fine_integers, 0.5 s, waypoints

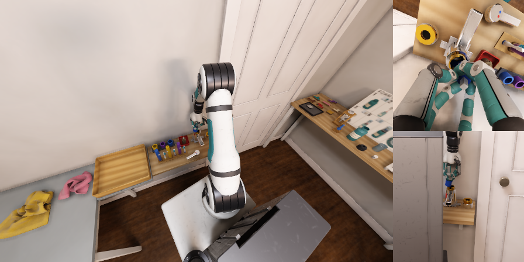R 555 -199 158, 1 4 -100, 66 75 4, 22, tips 0 -10 142, 10 -13 142, 24 -5 140, 14 18 138, -6 10 138. Camera 8 145 900, 53 -33 -78, -53 -85 0
55459,-19883,15790,-11087,-29273,-663,2180,0,-964,14181,956,-1330,14243,2377,-517,14010,1404,1788,13799,-563,980,13836

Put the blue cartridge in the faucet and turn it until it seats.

55391,-19911,14644,-11110,-29272,-665,4027,700,2036,11381,-2392,2067,9693,-2720,-1817,9463,757,-3073,9946,3040,-2220,10236
